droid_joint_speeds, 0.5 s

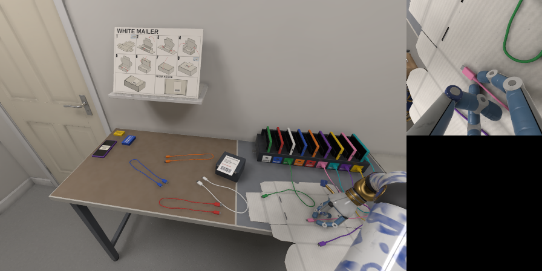R joints 40 57 5 71 18 80 32, 487 -218 20, -12 54 -83, 20 -81 -56, 22, tips 0 28 103, 13 7 146, -13 7 146. Torso joints 532. Base. Camera 26 165 722, 79 13 -60, 17 -99 0

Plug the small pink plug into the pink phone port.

[-0.01, -0.02, 0.00, 0.03, 0.00, -0.01, 0.00, 0.80, 0.000, 0.000, -0.003, 0.001, 0.007, 0.003, -0.007, 0.008, 0.004, 0.000, 0.000, 0.000, 0.000]
